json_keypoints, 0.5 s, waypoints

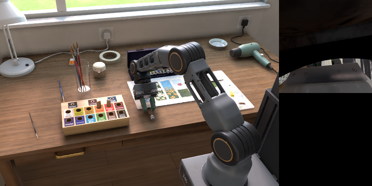R 225 -360 25, 0 85 -52, -100 1 1, 27. Base. Camera 525 496 794, -23 -76 -61, -96 27 3
{"arm": {"points": [225.0, -462.0, 88.0, 248.5, -359.8, 25.2, 202.0, -359.4, 25.6]}, "base": [0.0, 0.0, 0.000]}

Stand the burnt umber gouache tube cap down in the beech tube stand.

{"arm": {"points": [224.9, -461.4, 88.0, 235.1, -359.1, 25.3, 215.1, -359.0, 25.5]}}
